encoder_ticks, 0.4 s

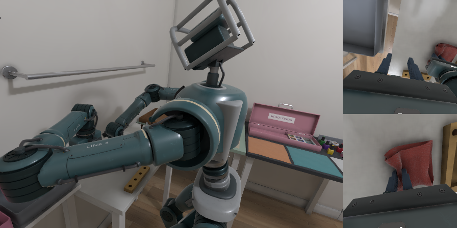R joints 85 4 -114 86 -99 77 -94, 420 -4 24, 7 -20 -98, -1 -98 20, 13. L joints 79 45 -84 110 -99 91 64, 428 172 139, 1 0 -100, -1 -100 0, 44. Torso joints 392. Base. Camera -44 586 586, 31 -88 -36, -93 -37 10
3015,2091,752,3030,918,2923,980,13,2942,2562,1097,3301,926,3079,2776,44,392,0,0,2048

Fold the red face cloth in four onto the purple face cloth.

3021,2102,751,3038,927,2921,978,9,2940,2562,1095,3300,924,3077,2776,44,394,0,0,2048
